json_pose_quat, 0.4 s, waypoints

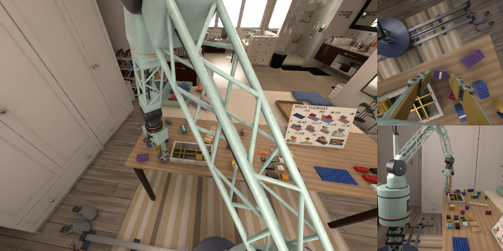R 530 464 81, 0 0 -100, 51 86 0, 66. Base. Camera 63 221 783, 73 10 -67, 13 -99 0
{"arm": {"position": [0.530, 0.464, 0.081], "rotation": [0.000, -0.267, -0.964, 0.002], "gripper": 0.066}, "base": [0.000, 0.000, 0.000]}

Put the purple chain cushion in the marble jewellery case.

{"arm": {"position": [0.531, 0.464, 0.054], "rotation": [-0.002, -0.271, -0.963, -0.001]}}
